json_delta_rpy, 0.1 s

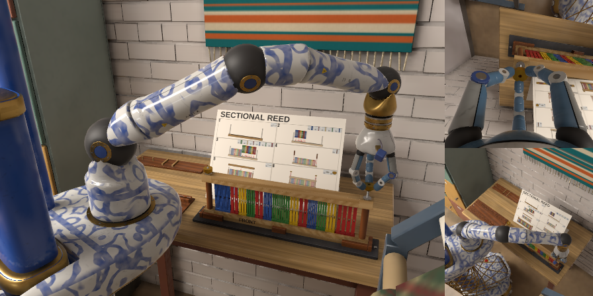R 506 -414 195, 0 -1 -100, 2 100 -1, 20, tips 0 -17 145, 17 11 146, -15 9 146. Base. Camera -354 -722 664, 67 63 -39, 67 -74 -3

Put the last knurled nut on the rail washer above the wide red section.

{"arm": {"position": {"x": -0.4, "y": 0.8, "z": -2.0}, "rotation": {"roll": 0.0, "pitch": 0.0, "yaw": -0.5}, "grip": 0.04}}
